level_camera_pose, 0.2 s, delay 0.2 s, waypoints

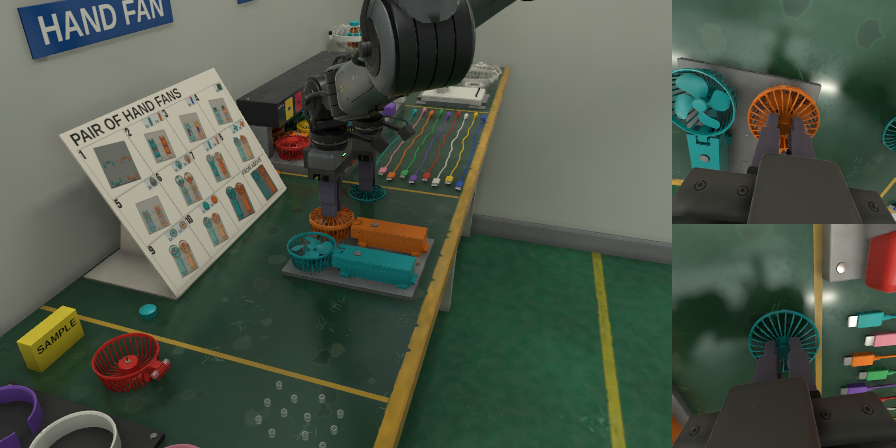R 60 500 1040, 0 100 0, 28 0 96, 14. L -17 456 850, -1 100 0, 34 1 94, 14. Base. Camera 524, -1 50 87, 100 2 0
R515625510500600500528500596014 L496614462499600500534501594014 B500500500

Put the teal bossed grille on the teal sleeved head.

R515625510500600500528500596008 L496613462500600500534500594026
